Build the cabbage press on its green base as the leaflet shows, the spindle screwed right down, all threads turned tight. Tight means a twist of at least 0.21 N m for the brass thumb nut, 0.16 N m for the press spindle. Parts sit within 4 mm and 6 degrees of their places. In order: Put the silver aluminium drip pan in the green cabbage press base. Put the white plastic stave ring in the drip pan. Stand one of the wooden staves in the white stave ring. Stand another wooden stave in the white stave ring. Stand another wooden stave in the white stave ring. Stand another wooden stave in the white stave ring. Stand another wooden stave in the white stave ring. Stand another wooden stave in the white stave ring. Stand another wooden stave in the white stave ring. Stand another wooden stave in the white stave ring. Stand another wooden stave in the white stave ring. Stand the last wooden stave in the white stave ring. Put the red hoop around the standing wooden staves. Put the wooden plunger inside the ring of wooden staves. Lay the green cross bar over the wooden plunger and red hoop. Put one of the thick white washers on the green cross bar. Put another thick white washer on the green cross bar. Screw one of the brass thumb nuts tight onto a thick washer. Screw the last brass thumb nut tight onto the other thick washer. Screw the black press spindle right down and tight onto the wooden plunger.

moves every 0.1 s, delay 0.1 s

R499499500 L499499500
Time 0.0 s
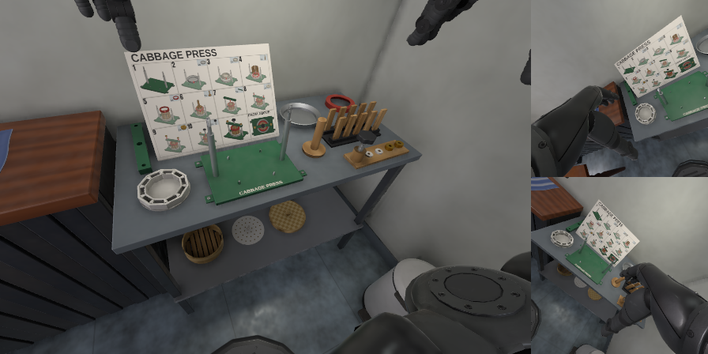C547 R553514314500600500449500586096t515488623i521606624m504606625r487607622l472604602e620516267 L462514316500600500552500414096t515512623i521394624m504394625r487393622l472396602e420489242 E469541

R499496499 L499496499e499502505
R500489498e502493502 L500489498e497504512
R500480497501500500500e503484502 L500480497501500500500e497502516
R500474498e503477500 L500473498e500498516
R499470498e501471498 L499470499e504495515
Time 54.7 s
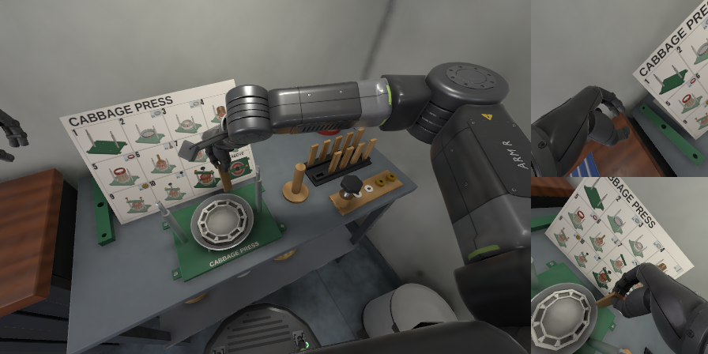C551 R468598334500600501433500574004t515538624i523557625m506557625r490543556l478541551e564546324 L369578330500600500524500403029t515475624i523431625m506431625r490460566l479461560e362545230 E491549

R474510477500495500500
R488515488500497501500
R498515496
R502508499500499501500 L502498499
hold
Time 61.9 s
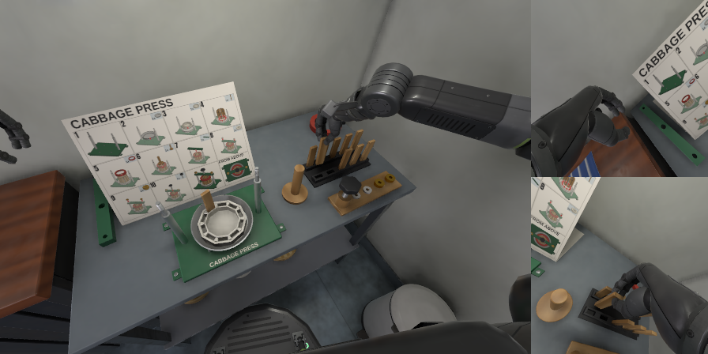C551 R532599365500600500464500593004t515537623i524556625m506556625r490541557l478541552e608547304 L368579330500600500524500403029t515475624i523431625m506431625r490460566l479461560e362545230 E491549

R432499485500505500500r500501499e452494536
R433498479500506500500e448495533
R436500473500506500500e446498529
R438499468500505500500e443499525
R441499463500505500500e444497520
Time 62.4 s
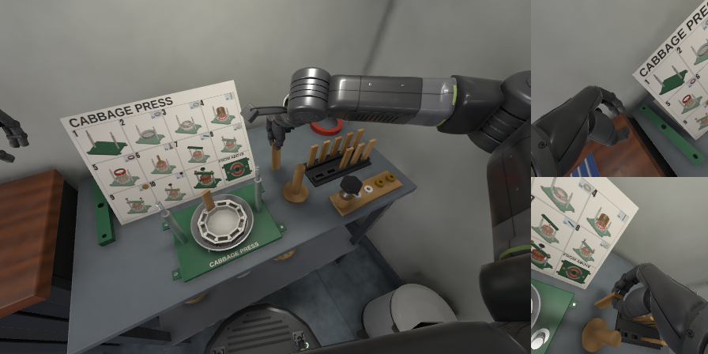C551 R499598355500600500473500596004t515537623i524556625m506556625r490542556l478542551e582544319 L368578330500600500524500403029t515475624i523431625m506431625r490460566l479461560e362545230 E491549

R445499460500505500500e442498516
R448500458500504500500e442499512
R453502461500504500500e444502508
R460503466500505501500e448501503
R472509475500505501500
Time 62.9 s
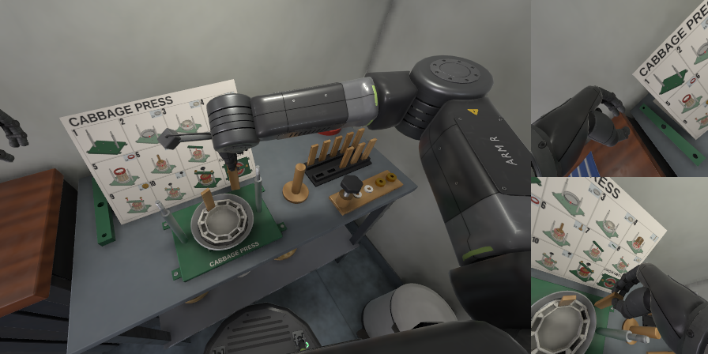C551 R473598336501600500481500598004t515537623i524556625m506556625r490542556l478542551e555544324 L369578330500600500524500403029t515475624i523431625m506431625r490460566l479461560e362545230 E491549

R487515487
R498516497
hold
R501502500500500500500
Rt501516494m500491495r499501500
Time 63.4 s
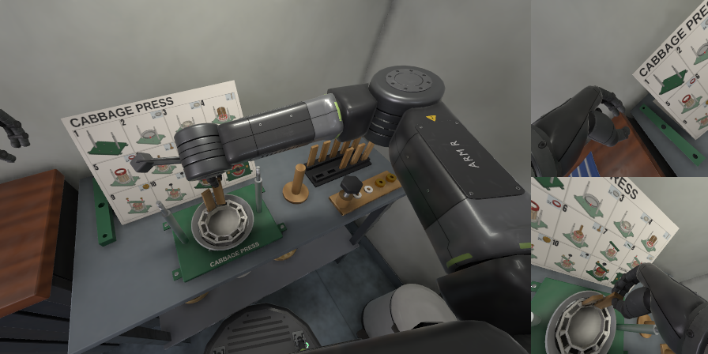C551 R468605332500600500484500599004t515537623i524556625m506556625r490542556l478542551e550548324 L369578330500600500524500403029t515475624i523431625m506431625r490460566l479461560e362545230 E491549

hold
R502499499
R502504498504500501500
R503509497507501502500
R502513497506500501500
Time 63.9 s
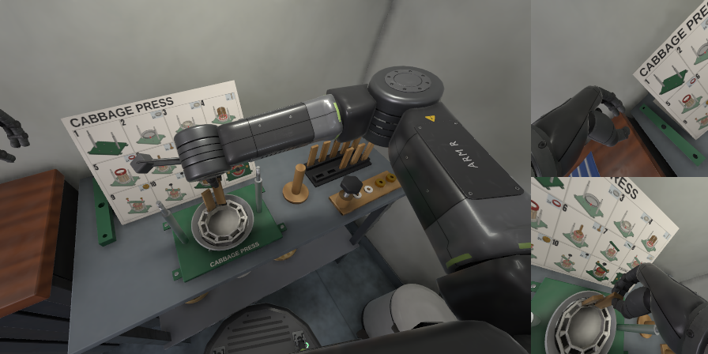C551 R468606331500600503484497599004t515537624i524556625m507556625r489543556l478542551e549549324 L369578330500600500524500403029t515475624i523431625m506431625r490460566l479461560e362545230 E491549

R501513498t500512496i499493498m499493497
R501512499501500500500t500504499i500498499m500498499
R501511499t500499500i500501500m500501500
R501507499t500499500i500502500m500501500
R501503500t500499500i500502500m500502500
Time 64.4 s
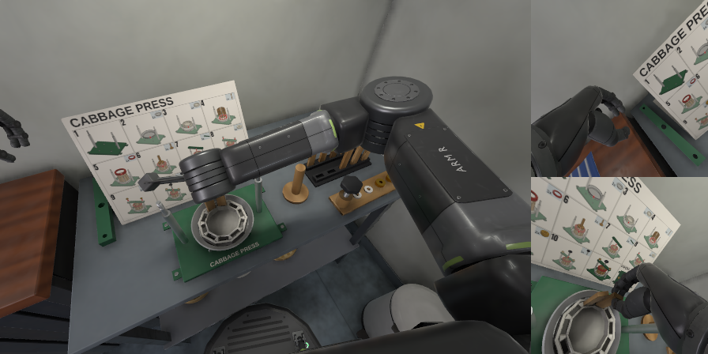C551 R468612331499600507485493599007t515535624i524557625m507557625r489543556l478542551e548552324 L369578330500600500524500403029t515475624i523431625m506431625r490460566l479461560e362545230 E491549

Rt500498500i500502500m500502500
Rt500496500i500504500m500504500
R501499499i500505500m500504500r500500501l500500501
Rr500499502l501498503
Rr500498506l501498505
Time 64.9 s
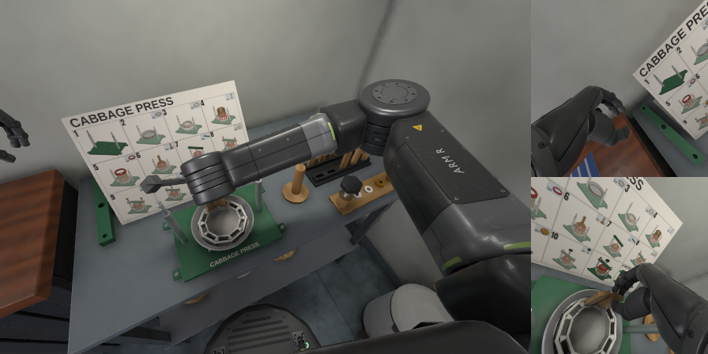C551 R468613331499600507485493599015t515531624i524562625m507562625r490543557l478542552e548553324 L369578330500600500524500403029t515475624i523431625m506431625r490460566l479461560e362545230 E491549

R501494499m499501500r500499504l500499503e498494500
R501486499l500500502e498489500
R504477501500499500500t500499500r500500502l500500502
R509471505499497500500
R521473515499496500500r500500502
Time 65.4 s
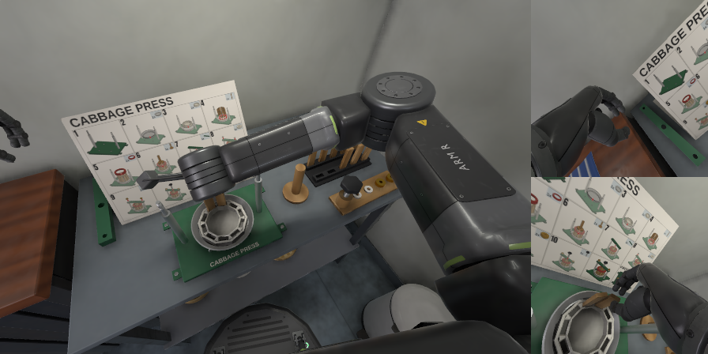C551 R469607332499600507484493598017t515531624i524563625m506563625r490541562l478540556e551547324 L369578330500600500524500403029t515475624i523431625m506431625r490460566l479461560e362545230 E491549

R537482527499496500500r500500502l501500502
R549491536499496500500r500500502e557492494
R555496540499496500500e559496490
R557497539499496500500r500499501l500500501e560497485
R558499537499496499500r500499501e556501482
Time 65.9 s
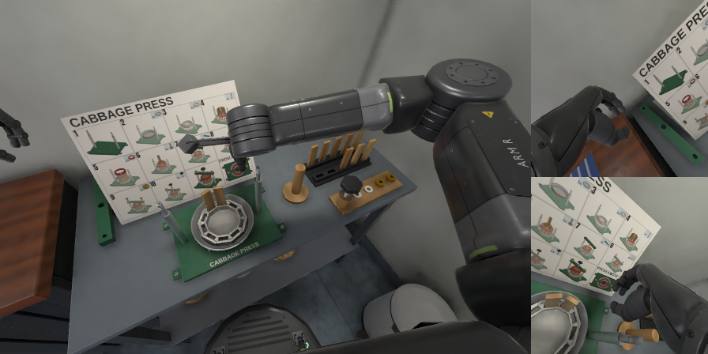C551 R488600347499600505477495597018t515530624i524563625m506563625r490541565l479540559e577544321 L369577330500600500524500403029t515475624i523431625m506431625r490460566l479461560e362545230 E491549

R559498534499495500500e553501478
R562500531499495500500e550501475
R564498527499495500500
R566499523499495500500
R568500517499495500500
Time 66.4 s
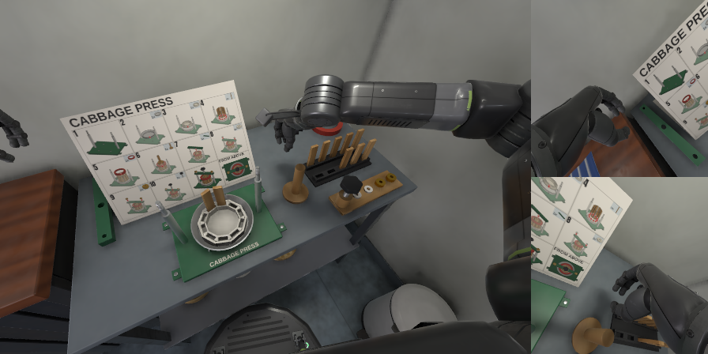C551 R518601363499600503469497595018t515530624i524563625m506563625r490540566l478540559e602545308 L369578330500600500524500403029t515475624i523431625m506431625r490460566l479461560e362545230 E491549

R568499513500496500500
R567500510500496499500e535501465
R565504509499496499500e529502468
R560508508499496500500e522503473
R550513506499496500500
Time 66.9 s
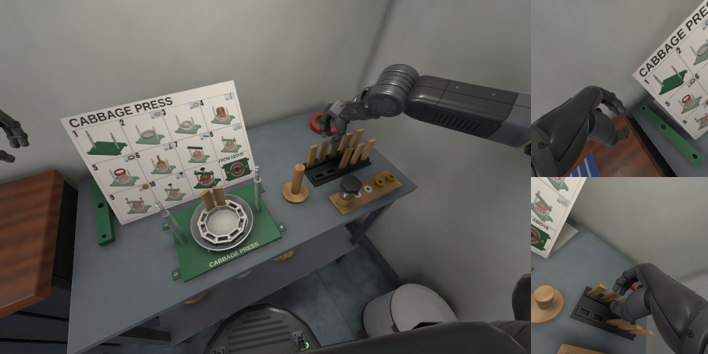C551 R550601370500600501462499593018t515530624i524563625m506563625r490540566l478540559e619546292 L368577330500600500524500403029t515475624i523431625m506431625r490460566l479461560e362545230 E491549

R535516504499496500500
R521520502499496499500
R509516501
R503508500
hold
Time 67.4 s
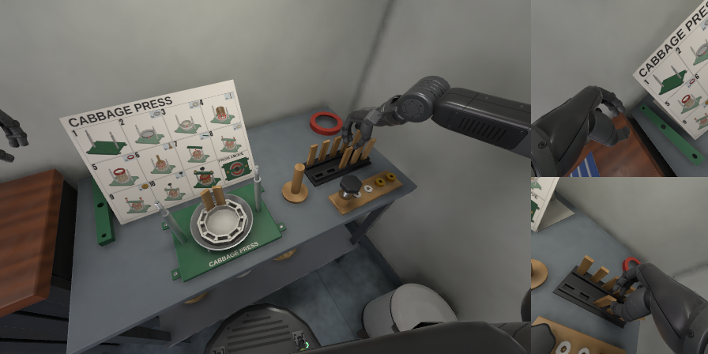C551 R563609371500600500457500590018t515530624i524563625m506563625r490540566l478540559e621549288 L368578330500600500524500403029t515475624i523431625m506431625r490460566l479461560e362545230 E491549

hold
hold
R500505499
R500510499500499500500
R500513499
R500510500t500502500i500497500m500498500
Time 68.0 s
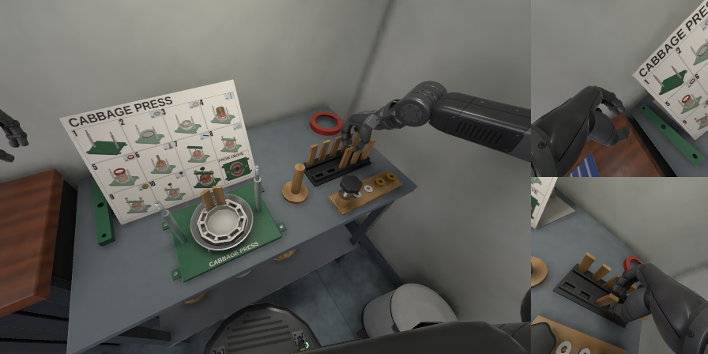C551 R563612371500600500456500590018t515530624i524563625m506563625r490540566l478540559e621550289 L368578330500600500524500403029t515475624i523431625m506431625r490460566l479461560e362545230 E491549

R500507500t500504500i500495500m500495500
Ri500495500
R500501499t500503500i500494500m500495500
Rt500503500i500494500m500495500
R500500499t500503500i499494500m500495500
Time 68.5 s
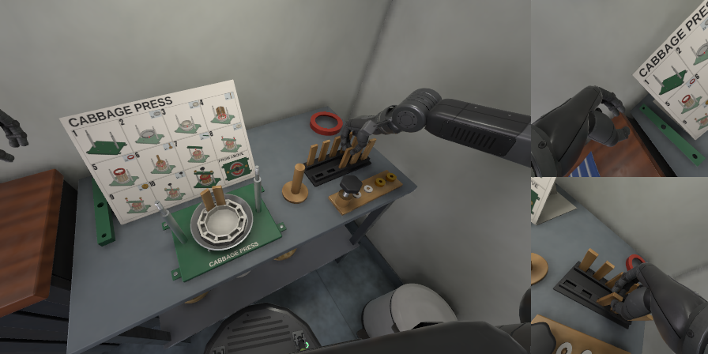C551 R563615371500600500456500590008t515534624i524557626m506558625r490540566l478540559e621551289 L368578330500600500524500403029t515475624i523431625m506431625r490460566l479461560e362545230 E491549

R500500500t500499500i499498500m500499500
Rt501508498i499497498m500498498l501500499
Rt502516495i498494497m500495497r500500497l501500498
Rt503521492i498491496m500492496l501500497
Rt502519493r500500497
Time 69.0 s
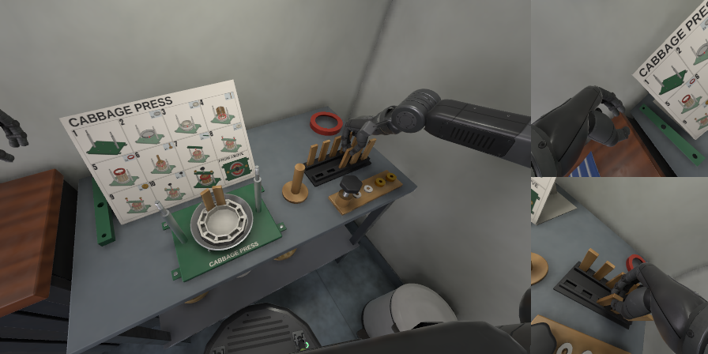C551 R563615371500600500456500590004t515536624i523555625m506556625r490540564l479540558e621551289 L368578330500600500524500403029t515475624i523431625m506431625r490460566l479461560e362545230 E491549

Ri498489496m499491496r500500497l501500498
R501493499l500500498
R501481499r500500497l500500498
R500466500501499500500
R500454499500497500500r500501497l500501498
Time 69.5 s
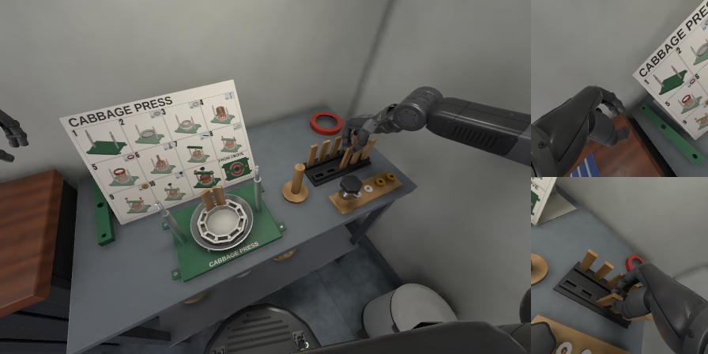C551 R563611371500600500456500590004t515536624i524554626m506555625r490540560l479540555e621549288 L368578330500600500524500403029t515475624i523431625m506431625r490460566l479461560e362545230 E491549

R500444499500494500500e501484498
R501437499500492500500e500482499
R495433499500490500500i498490496r500501498l500501498e497482503
R486434497500488500500e492481508
R471442494500487500500
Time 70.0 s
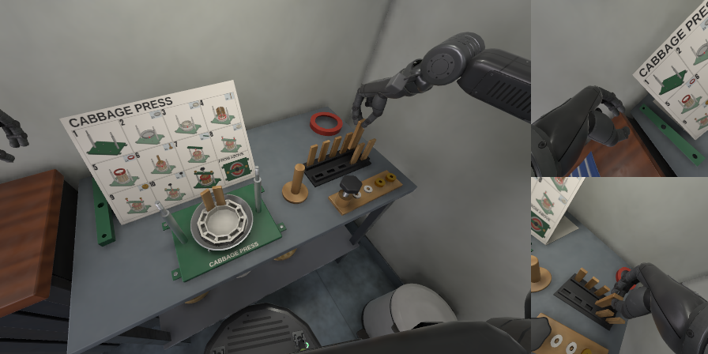C551 R562583371500600500445500584004t515536624i524554626m506555625r490541557l478541552e620542289 L368578330500600500524500403029t515475624i523431625m506431625r490460566l479461560e361545230 E491549

R456454490500487500500r500502499
R444470487499488500500
R437482486499489500500
R434491485500490500500e473486525
R434496484500491501500
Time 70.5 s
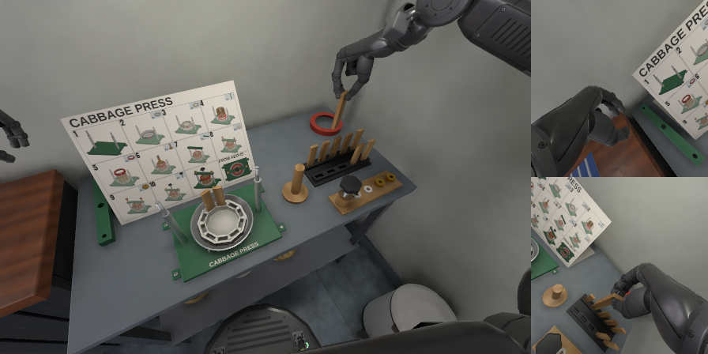C551 R537566366500600500429500571004t515536624i525554626m506555625r490543556l478542551e610534300 L368578330500600500524500403029t515475624i523431625m506431625r490460566l479461560e362545230 E491549

R436498481500491501500
R436499478500490501500
R437500474500490500500e466490522
R439499471500490500500e466488519
R440499467500490501500e465488517
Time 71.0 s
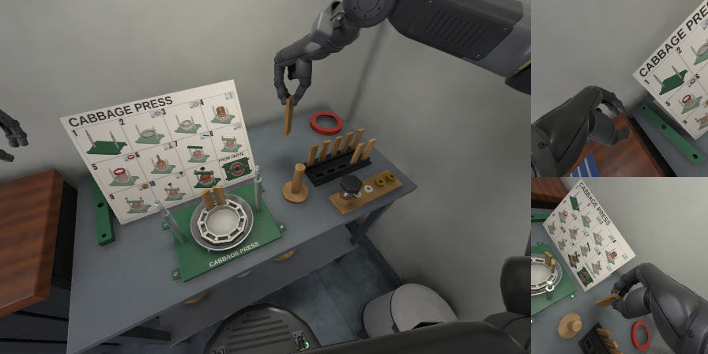C551 R505565355500600500419501558004t515536624i525554626m506555625r490543556l478542551e594529310 L368578330500600500524500403029t515475624i523431625m506431625r490460566l479461560e362545230 E491549

R442499464500491501500
R444500461500491501500
R446500459501491501500
R448504458500491500500e459491511
R449510458500490500500e457494510
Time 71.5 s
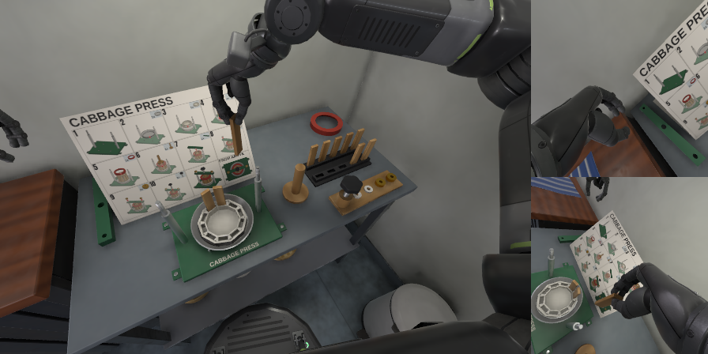C551 R477566337500600500410500545004t515536624i525554626m506555625r490543556l478542551e575525317 L369578330500600500524500403029t515475624i523431625m506431625r490460566l479461560e362545230 E491549

R454522461500489500500e460503510
R461537467500487501500e464514510
R473549477500487501500
R487557488500488501500
R497556495500491501500
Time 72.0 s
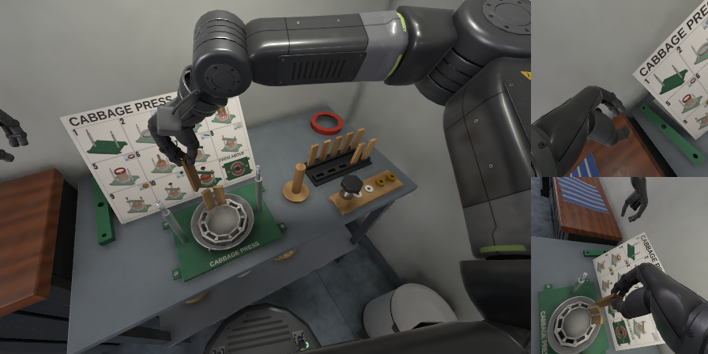C551 R458581321500600500403500526004t515536624i525554626m506555625r490543556l478542551e560532322 L369577330500600500524500403029t515475624i523431625m506431625r490460566l479461560e363545230 E491549

R501551499500493501500
R502540499500495501500e497523503
R501529499500497500500
R501518499501498500500
R501509499
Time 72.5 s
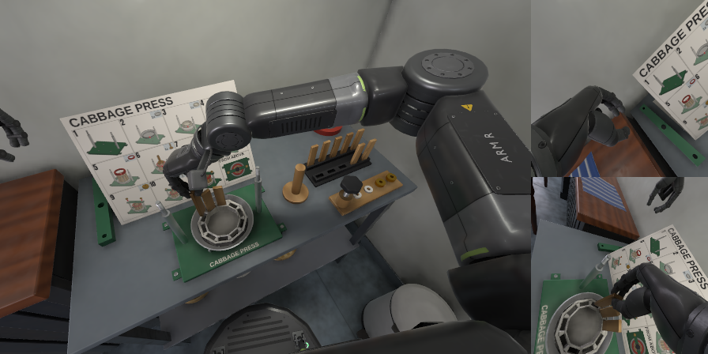C551 R457604321500600500401500516004t515536624i525554626m506555625r490543556l478542551e559544324 L369578330500600500524500403029t515475624i523431625m506431625r490460566l479461560e362545230 E491549

hold
Rt503519493
hold
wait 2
R501504499500504501500
R501508499501507502500
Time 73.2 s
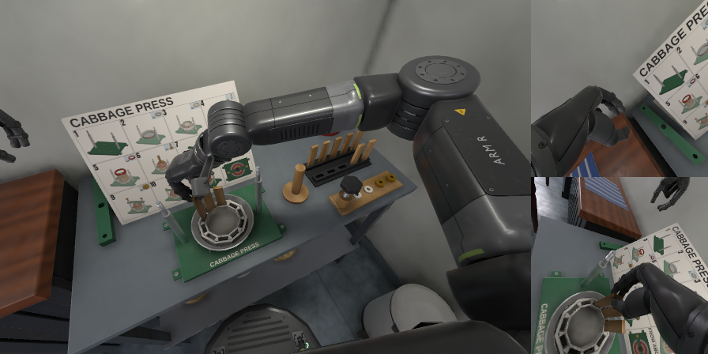C551 R457605321500600500401500516004t515536624i525554626m506555625r490543556l478542551e559544324 L369578330500600500524500403029t515475624i523431625m506431625r490460566l479461560e362545230 E491549

R501512499
R501512499t502514495i498493497m499493497
R501512499t501505499i499498499m500498499
R501511499t500499500i500501500m500501500
R501506500t500499500i500501500m500501500
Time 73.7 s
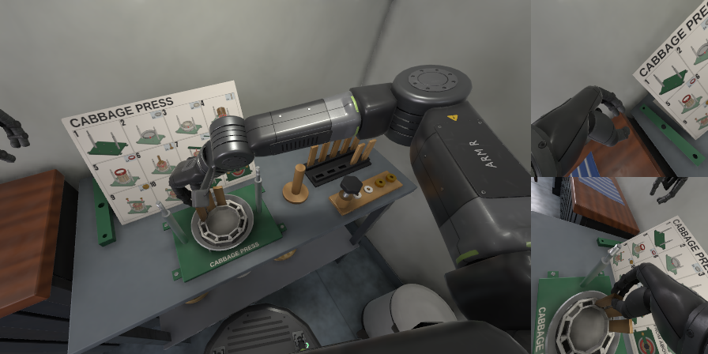C551 R457611321498600501402498522005t515535624i524555626m506556625r490543556l478542551e559548324 L369578330500600500524500403029t515475624i523431625m506431625r490460566l479461560e362545230 E491549

R501502500t500498500i500502500m500502500
Rt500498500i500502500m500502500
Rt500495500i500506500m500506500r500499501l500499501
R501499499t500496500i500507500r500499502l500499504
Rt500498500r500498506l500499503
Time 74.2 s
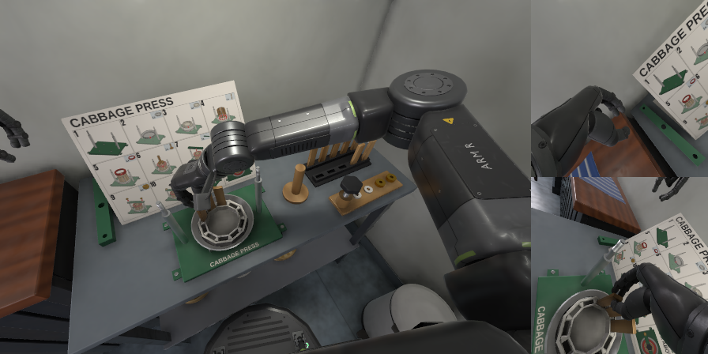C551 R457612321498600501402498522014t515531624i525560626m506561625r490542556l478541552e559549324 L369578330500600500524500403029t515475624i523431625m506431625r490460566l479461560e362545230 E491549

Ri499502500r500499504l501499505
R501494499r500497504l501499504
R501486499r500498503l501499504e499489500
R502475500500503500500r500499503e500481499
R504464501500507500500
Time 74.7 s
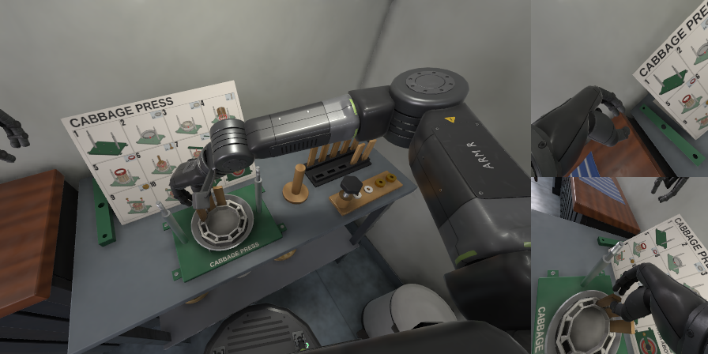C551 R457609321498600501402498522018t515530624i524563626m506563626r490539563l479539558e559545324 L369578330500600500524500403029t515475624i523431625m506431625r490460566l479461560e362545230 E491549

R515462509500510500500r500500502l500500501
R533472522499513500500r500501502
R548482535499513500500
R555490541500511500500e547496489
R557495541500510500500e547496486
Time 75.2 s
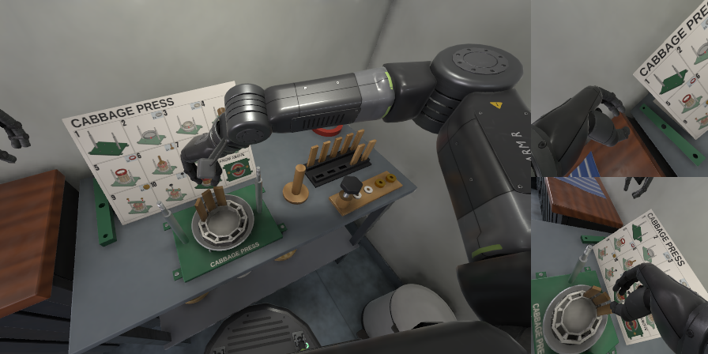C551 R470596331498600501408498540018t515530624i524563626m506563626r490540566l479539559e575539321 L369578330500600500524500403029t515475624i523431625m506431625r490460566l479461560e362545230 E491549

R558498541500510499500
R558498540500510499500
R560498539500511499500
R562499536499511500500
R563499532499512500500e537503477
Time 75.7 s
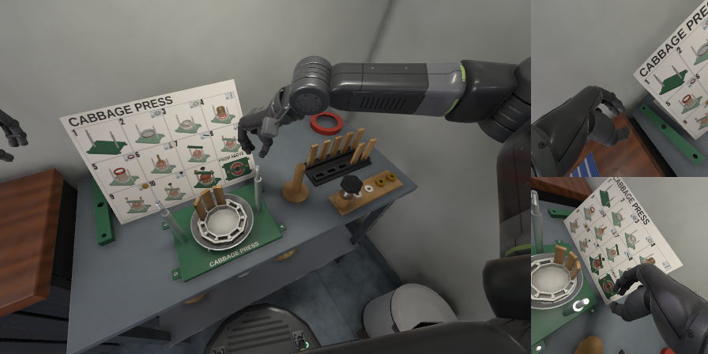C551 R498595351499600501417499555018t515530624i524563626m506563626r490540566l479539559e596540312 L369577330500600500524500403029t515475624i523431625m506431625r490460566l479461560e362545230 E491549

R565499530500512500500e534501476
R566499527500512499500
R567500524500511499500
R567499521500511500500
R569500518500511500500
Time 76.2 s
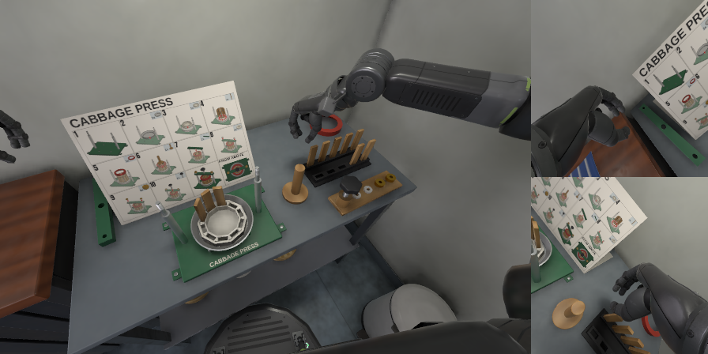C551 R530595365499600500429499570018t515530624i524563626m506563626r490540566l479539559e611543300 L368578330500600500524500403029t515475624i523431625m506431625r490460566l479461560e362545230 E491549

R570501516500511500500e523504475
R568506515500511499500e519503477
R565510514500511499500e516505479
R557517512500512499500e512507484
R545525510500512500500e507508490
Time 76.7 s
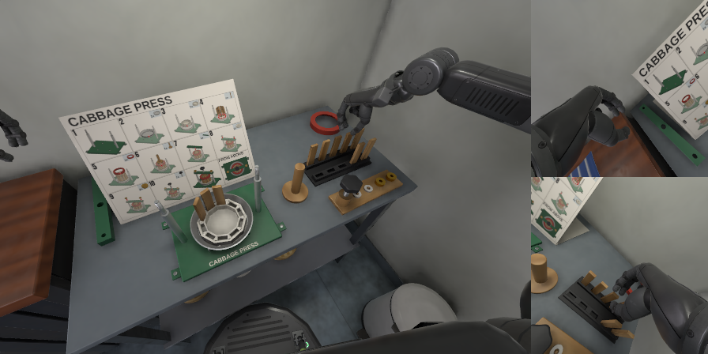C551 R563598374500600500444500583018t515530624i524563626m506563626r490540566l479539559e621545289 L368577330500600500524500403029t515475624i523431625m506431625r490460566l479461560e362545230 E491549

R530528506500511500500
R515525503500508500500
R506519501500506499500
hold
R500501499
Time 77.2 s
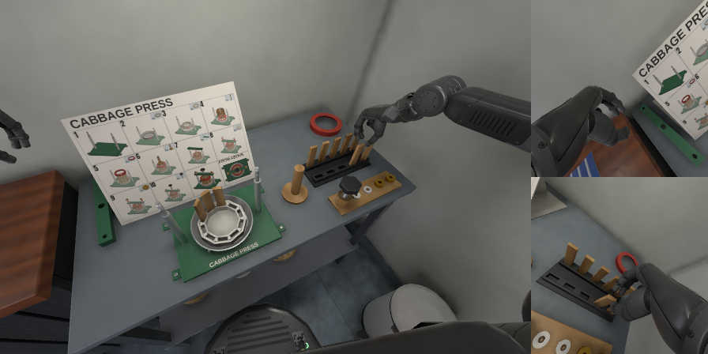C551 R573610377500600500457500590018t515530624i524563626m506563626r490540566l479539559e621549288 L368578330500600500524500403029t515475624i523431625m506431625r490460566l479461560e361545230 E491549

R500499499
hold
R500500500
R500505500
R500510500500499500500
R500512499
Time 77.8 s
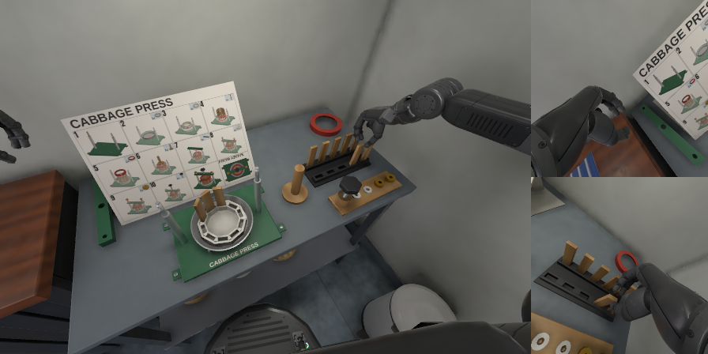C551 R573612377500600500457500590018t515530624i524563626m506563626r490540566l479539559e621550288 L368578330500600500524500403029t515475624i523431625m506431625r490460566l479461560e362545230 E491549

R500510499t500503500i500497500m500497500
R500506499t500505500i500494500m500494500
R500503500
Rt500504500i500494500m500494500
R500501500t500504500i500494500m500494500
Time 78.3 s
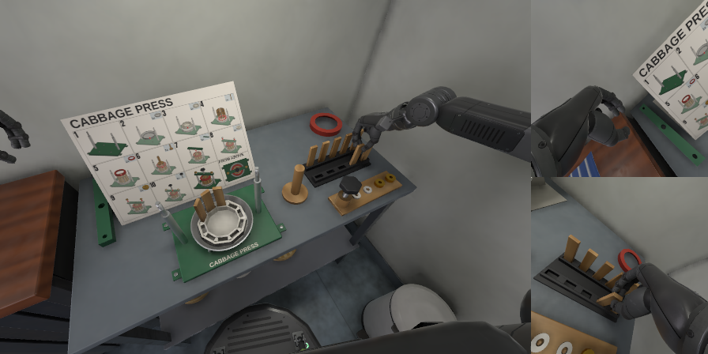C551 R573616377500600500456500590008t515534624i524558626m506558626r490540566l479539559e621551288 L368578330500600500524500403029t515475624i523431625m506431625r490460566l479461560e362545230 E491549

Rt500501500i500494500m500494500
R500501499t501505499i499497499m500498499
Rt502513495i498495497m500496496r500500498l500500498
Rt502522492i498493496m499493495r500500497l501500497
Rt502521492i498491496
